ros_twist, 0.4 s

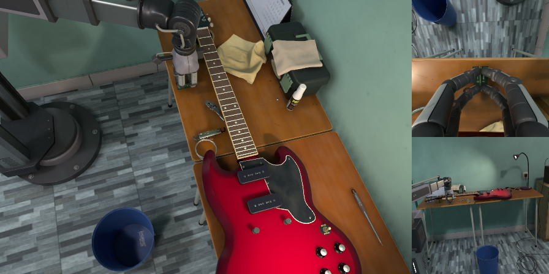R 640 -290 736, 0 0 -100, -2 100 0, 0, tips 18 -6 147, 18 10 147, -18 9 147, -18 -7 147. Camera 502 -832 1479, 18 41 -89, 96 -27 7

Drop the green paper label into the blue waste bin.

twist: {linear: {x: 0.000, y: 0.000, z: 0.040}, angular: {x: 0.00, y: 0.00, z: 0.00}}
gripper: {position: 0.000}
thumb: {thumb_x: 0.000, thumb_y: 0.000, thumb_z: 0.000}
index: {index_x: 0.000, index_y: 0.000, index_z: 0.000}
middle: {middle_x: 0.000, middle_y: 0.000, middle_z: 0.000}
ring: {ring_x: 0.000, ring_y: 0.000, ring_z: 0.000}
